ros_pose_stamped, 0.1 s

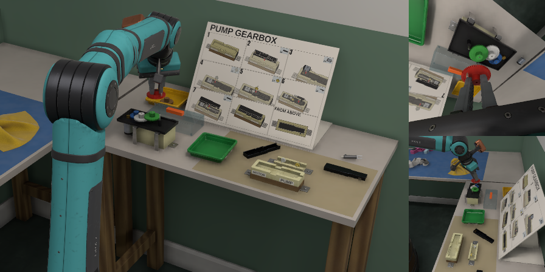R 759 316 160, 27 28 -92, -75 66 -1, 14. Camera -619 -743 986, 73 47 -49, 56 -83 3
pose: {position: {x: 0.7592, y: 0.3164, z: 0.1599}, orientation: {x: -0.406, y: 0.892, z: 0.076, w: 0.183}}
gripper: {position: 0.0139}

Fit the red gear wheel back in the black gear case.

pose: {position: {x: 0.7471, y: 0.2975, z: 0.1443}, orientation: {x: -0.433, y: 0.880, z: 0.078, w: 0.177}}
gripper: {position: 0.0002}
